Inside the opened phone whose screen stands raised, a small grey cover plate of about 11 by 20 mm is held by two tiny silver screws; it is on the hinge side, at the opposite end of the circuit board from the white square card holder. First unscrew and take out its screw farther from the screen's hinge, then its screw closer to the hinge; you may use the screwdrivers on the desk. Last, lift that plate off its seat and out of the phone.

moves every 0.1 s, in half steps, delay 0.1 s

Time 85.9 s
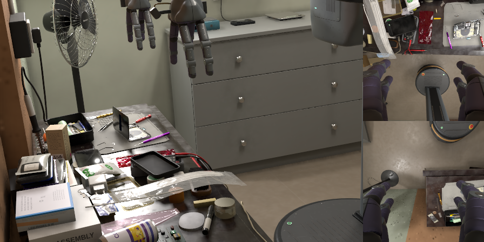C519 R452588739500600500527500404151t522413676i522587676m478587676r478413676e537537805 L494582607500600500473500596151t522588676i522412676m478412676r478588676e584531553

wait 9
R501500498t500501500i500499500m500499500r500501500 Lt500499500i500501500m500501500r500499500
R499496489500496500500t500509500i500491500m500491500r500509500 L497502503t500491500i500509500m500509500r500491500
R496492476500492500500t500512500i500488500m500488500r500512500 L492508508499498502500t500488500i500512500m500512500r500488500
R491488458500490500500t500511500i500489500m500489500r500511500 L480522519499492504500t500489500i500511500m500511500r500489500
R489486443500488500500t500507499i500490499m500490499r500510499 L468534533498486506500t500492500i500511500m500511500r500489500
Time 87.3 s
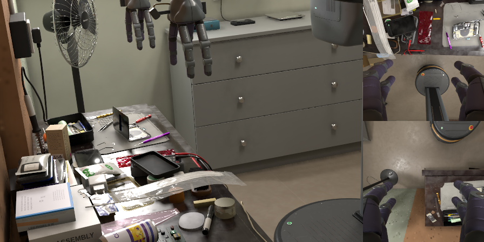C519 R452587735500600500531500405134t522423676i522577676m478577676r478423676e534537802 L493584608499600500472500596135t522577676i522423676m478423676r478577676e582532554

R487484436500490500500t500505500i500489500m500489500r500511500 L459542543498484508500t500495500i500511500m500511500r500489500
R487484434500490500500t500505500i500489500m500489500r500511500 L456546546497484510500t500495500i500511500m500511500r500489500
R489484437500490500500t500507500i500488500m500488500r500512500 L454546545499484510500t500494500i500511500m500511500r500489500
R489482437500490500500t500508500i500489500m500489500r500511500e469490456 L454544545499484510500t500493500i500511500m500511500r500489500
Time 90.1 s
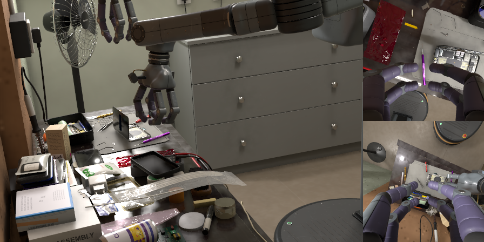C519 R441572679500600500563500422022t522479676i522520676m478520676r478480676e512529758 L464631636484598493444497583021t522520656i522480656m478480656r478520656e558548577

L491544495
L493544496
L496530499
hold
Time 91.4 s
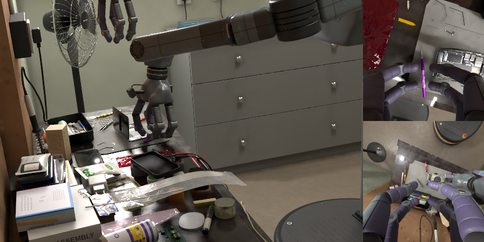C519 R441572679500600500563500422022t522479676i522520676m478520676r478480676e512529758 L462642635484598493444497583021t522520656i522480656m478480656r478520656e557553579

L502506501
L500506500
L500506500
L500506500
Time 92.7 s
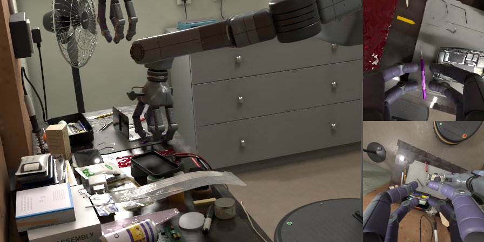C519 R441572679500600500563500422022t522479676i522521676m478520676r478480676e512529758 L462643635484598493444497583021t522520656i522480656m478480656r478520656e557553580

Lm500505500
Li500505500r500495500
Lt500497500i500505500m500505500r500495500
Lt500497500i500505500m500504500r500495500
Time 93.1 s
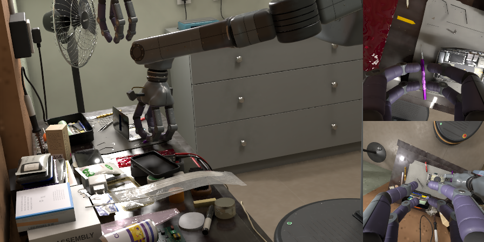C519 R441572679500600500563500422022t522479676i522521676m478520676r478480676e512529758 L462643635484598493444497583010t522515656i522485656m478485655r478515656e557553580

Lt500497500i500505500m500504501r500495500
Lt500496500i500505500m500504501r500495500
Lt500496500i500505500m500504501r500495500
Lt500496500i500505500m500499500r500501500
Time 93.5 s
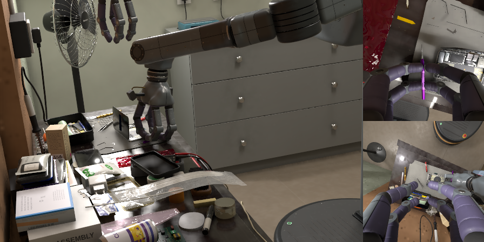C519 R441572679500600500563500422022t522479676i522521676m478520676r478480676e512529758 L462643635484598493444497583000t522510656i522492656m478488656r478510657e557553580

Lt500496500m500499500r500501499
Lt500500499i500502499m500503499r500497498
Lt500500498i500502498m500504498r500495498
Lt500499498i500503498m500505498r500494498
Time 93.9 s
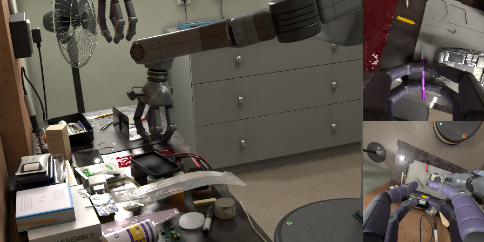C519 R441572679500600500563500422022t522479676i522521676m478520676r478480676e512529758 L462643635484598493444497583000t522510656i522493656m478488656r478510656e557553580

hold
Lm500504499
L500496500
L503482497
L504462493502500501500
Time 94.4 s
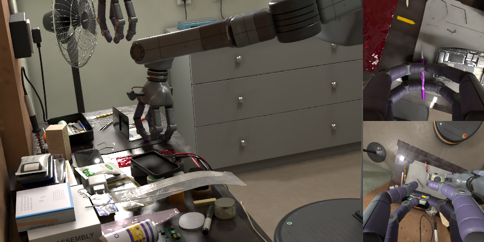C519 R441572679500600500563500422022t522479676i522521676m478520676r478480676e512529758 L462643635484598493444497583000t522509656i522493655m478488656r478509656e557553579

L506440485504498499500
L508432477513490497500
L505444483535474495500
L501460488555462490500
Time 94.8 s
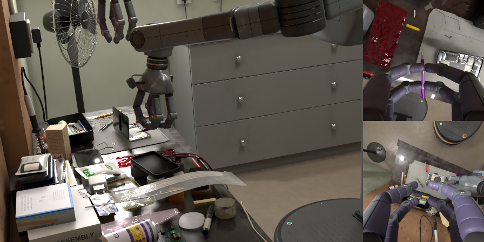C519 R441572679500600500563500422022t522479676i522521676m478520676r478480676e512529758 L464630632485599500440491579000t522509656i522493655m478488657r478509656e562550572

L498468491561458488500
L498470491563456489500
L498472493565456489500
R503500497 L500470494565456489500r500496498
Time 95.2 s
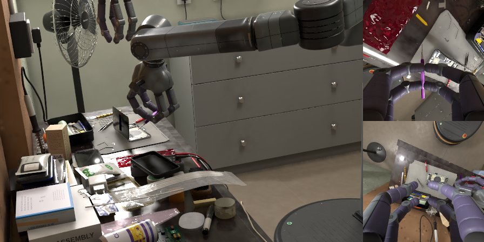C519 R441572679500600500563500422022t522479676i522521676m478520676r478480676e512529758 L464621631485588544415466540000t522509656i522493655m478488657r478509656e572559564

R507500483 L502472494565456489500
R513502460 L502474494565456489500
R524504430 L501474496565456489500
R535506404 L503474497565454489500
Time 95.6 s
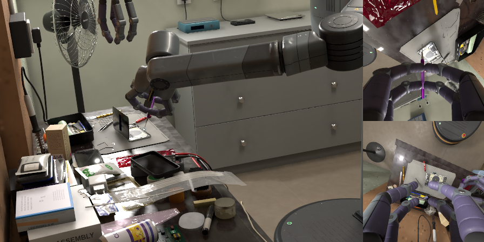C519 R443573673500600500563500422022t522479676i522520676m478520676r478480676e511529752 L463615631474565571407464499000t522509656i522493655m478488657r478509656e585571558

R538506394e495492430 L503474497565454489500
R538506392 L502474499565456491500
R538506394 L501474502563456491500
R537508396 L503478503557460491500
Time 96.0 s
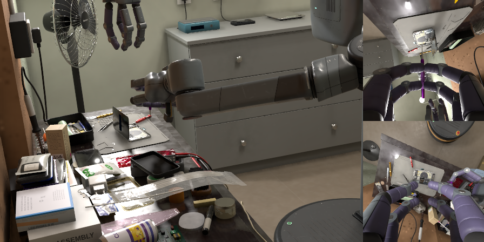C519 R451574649500600501563501422022t522479676i522521676m478520676r478480676e510529736 L463608631452531582412482455000t522509656i522493655m478488657r478509656e601583556

R534506400e511498424 L502486501541472495500
R530504413e512494433 L502494501523484498500
R519504445e511496461 L499498502511492499500
R508502477 L501500504504498499500
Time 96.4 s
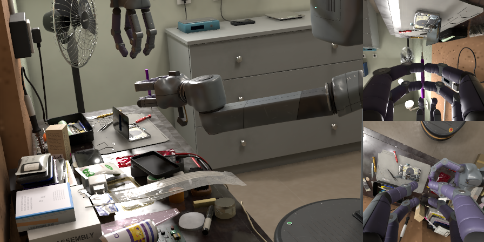C519 R459576628500600501563501422022t522479676i522521676m478520676r478480676e513528721 L463604631438513577422500437000t522509656i522493655m478488657r478509656e608589558

R501500496 Lt500499499i500502499
hold
hold
hold
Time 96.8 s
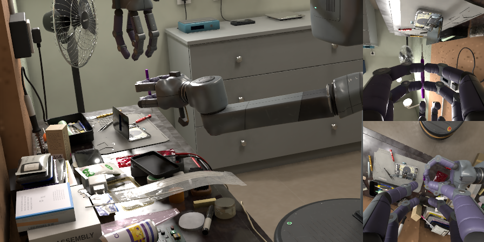C519 R459576628500600500563500422022t522479676i522521676m478520676r478480676e513528720 L463604631438513577422500437000t522510655i522493655m478488657r478509656e608589558

R501512498501500498500
R501526498503500497500
R501538498505500497500
R502542499505500497500
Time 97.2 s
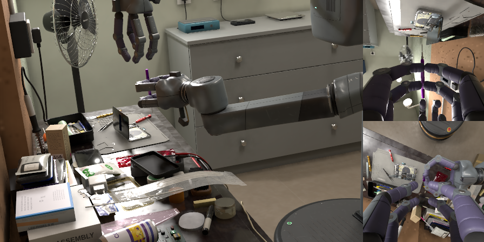C519 R459579627501600502563501422022t522479676i522521676m478520676r478480676e513530718 L463604631438513577422500437000t522510655i522493655m478488657r478509656e608589558

R502544501
R502540501
R501534502
R501524502
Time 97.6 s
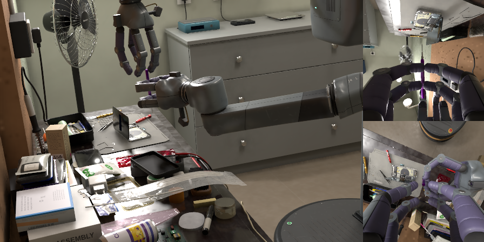C519 R459589627502600504563501422022t522479676i522521676m478520676r478480676e513534718 L463604631438513577422500437000t522510655i522493655m478488657r478509656e608589558

R500512500
R500504500
hold
hold
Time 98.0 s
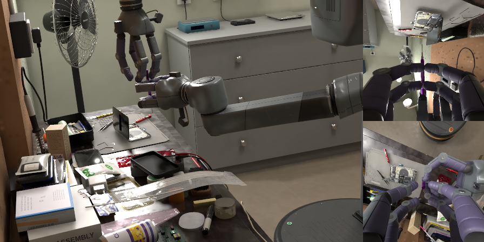C519 R459591627502600503563501422022t522479676i522521676m478520675r478480676e513535718 L463604631438513577422501437000t522510655i522493655m478488657r478509656e608589558

Rt500504500i500495500m500496500r500504500
hold
Rt500504500r500505500
Rt500504500i500495500m500496500r500505500
Rt500504500i500495500m500496500r500505500
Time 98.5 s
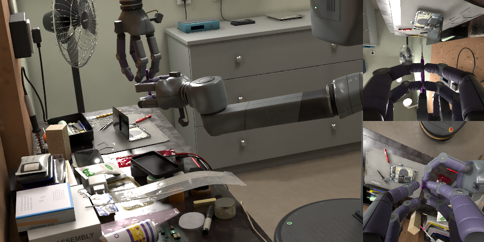C519 R459591627502600503563501422013t522483676i522516676m478517676r478484676e512535719 L463604631438513577422501437000t522510655i522493655m478488657r478509656e608589558

Rt500504500i500495500m500496500r500505500
Rt500504500i500495500m500496500r500505500
Rt500504500i500499500m500496500r500505500
Rt500499500m500495500r500505500
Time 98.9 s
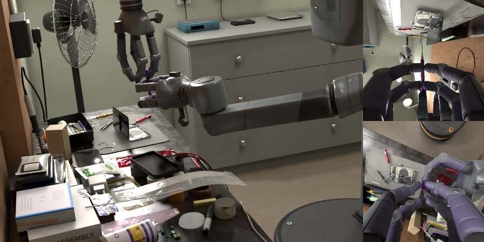C519 R459591627502600503563501422005t522488676i522512676m478513676r478490676e513535719 L463604631438513577422501437000t522510655i522493655m478488657r478509656e608589558

Ri500500499m500495500
Rm500495500
Rt500501500i500498500m500499500
Rt500505498i500492497m500495497r500507496 L500500500
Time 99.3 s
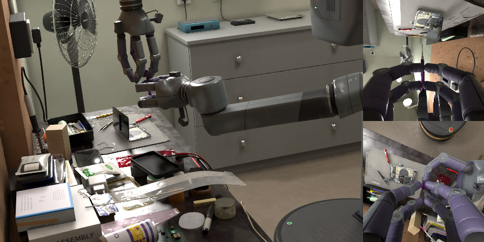C519 R459591627502600504563501422004t522488675i522511676m478509676r478494676e513535718 L463604631438513577422500437000t522510655i522493655m478488657r478509656e608589558

Rt500509497i500487495m500489495r500513494
Rt500510496i500484493m500486493r500516492
hold
hold
Rt500510496m500486494
hold
hold
Rt500509496m500503500r500497500
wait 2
Rm500503500r500497500
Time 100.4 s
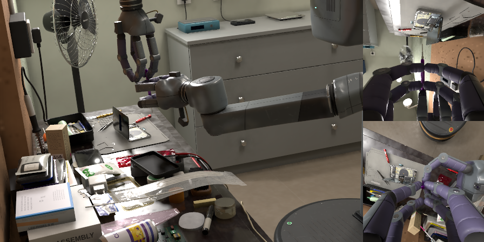C519 R459591627502600504563501422002t522489675i522510676m478511675r478491675e513535718 L463604631438513577422500437000t522510655i522493655m478488657r478509656e608589558

Rm500503500
Rm500503500r500497500
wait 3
Lt500499500i500501500m500503498r500497499
Lt500503500i500495500m500499498r500502499
Lt500508501i500490500m500494499r500508499
Lt500509501i500488500m500493499r500510499
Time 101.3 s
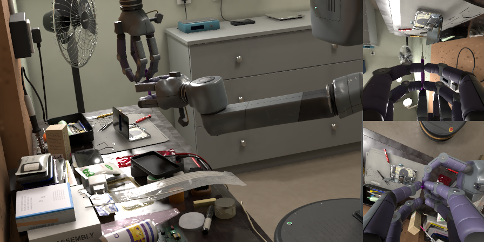C519 R459591627502600504563501422002t522489675i522510675m478513675r478488675e512535719 L463604631438513577422500437001t522511656i522491655m478488656r478510656e608589558

Lm500494501r500508501
Lt500503500r500504501
hold
hold
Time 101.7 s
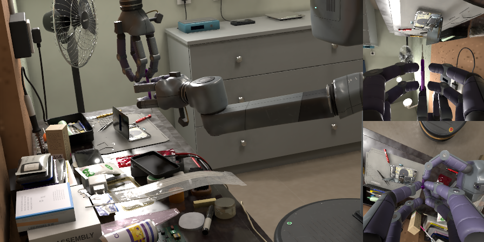C519 R459591627502600504563501422002t522489675i522510675m478513675r478488675e513535718 L463604631438513577422500437019t522519656i522481656m478481656r478519656e608589558

L506498493
L516496481
L531494463498500501500
L549494445496502501500
R497502503 L557498453481510503500
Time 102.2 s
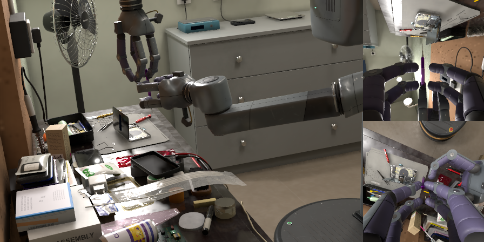C519 R459591627502600504563501422002t522489675i522510675m478513675r478488675e513535718 L468603625438513577422499437019t522519656i522481656m478481656r478519656e615586555

R492508508 L553510482457518505500
R486514515498500501500 L546518505441524504500
R478520519 L544524514432528504500
R475522522e496502513 L546526515431528503500e488458484
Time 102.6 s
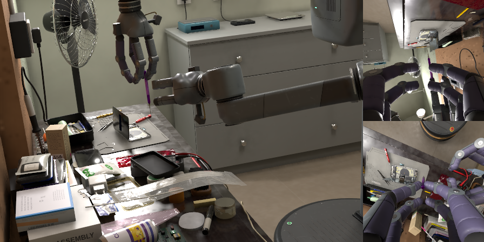C519 R456594630502600503563501422002t522489675i522510675m478513675r478488675e512537721 L481608623449542575414474456019t522519656i522481656m478481656r478519656e617572547

R476522520499500502500 L548526513431528503500e480438482
R476520518 L548526515431528503500
R476524520498500501500 L548524515426528504500
R475524522 L547528517429528503500
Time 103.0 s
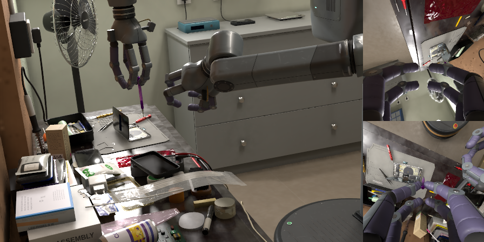C519 R452599634501600502563501422002t522489675i522510675m478513675r478488675e511538723 L490614625459571557410458487020t522519656i522481656m478481656r478519656e613561544

R478526519498500501500 L545528519433526502500
R482528514 L537520515445522503500
R487532509499500502500 L525512509464514502500
R493528502 L511506505482506499500
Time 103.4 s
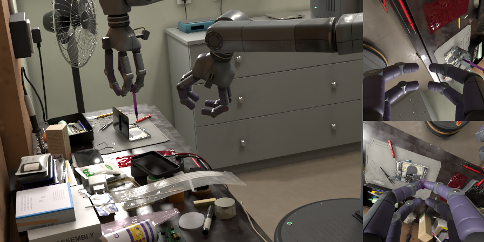C519 R447605637501600501563500422002t522489675i522510675m478513675r478488675e511541724 L499619627463589528412457522020t522519656i522481656m478481656r478519656e607558545

R498518501499500502500 L503502503492502498500
L499500502
R500500500
hold
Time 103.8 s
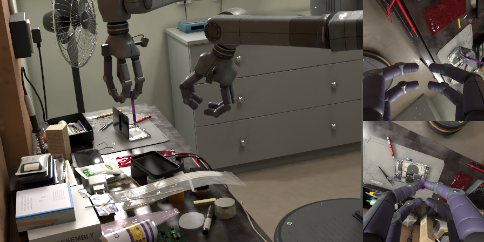C519 R446608638500600500563501422002t522489675i522510675m478513675r478488675e511542725 L500620627464590523412459525020t522519656i522481656m478481656r478519656e606558545

R500500500
hold
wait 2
R496500507500542500500
R492500514500584500500e499496510
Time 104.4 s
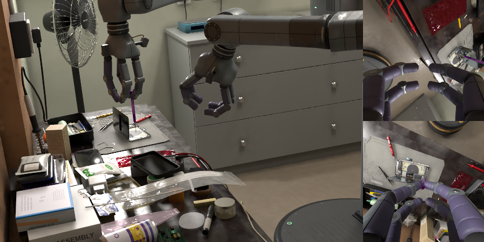C519 R446608638499600500560501420002t522489675i522510675m478513675r478488675e511543725 L500620627464591523412459525020t522519656i522481656m478481656r478519656e606558545

R493502519498600499500 Le500500500
R495500519498600499500
R499500518500598500500
R503504518500596500500
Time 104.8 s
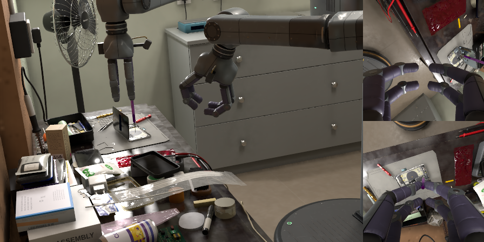C519 R444608642500600500490500401002t522489675i522510675m478513675r478488675e510542729 L500620627464591523412459525020t522519656i522481656m478481656r478519656e606558545

R504502516500596500500
R506502516500596500500
R511502513498596499500e497504520
R513502512498596499500e497502520
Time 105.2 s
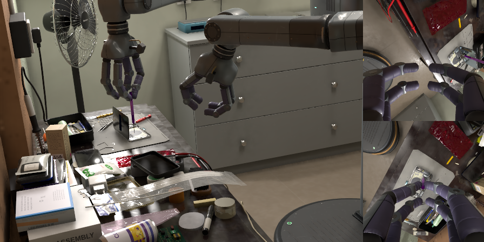C519 R446609645499600500426500433002t522489675i522510675m478513675r478488675e510544733 L500620627464591523412459525020t522519656i522481656m478481656r478519656e606558545

R514502508500596500500e499498518
R515504504500596500500
R515502500500596500500
R516500496498596499500
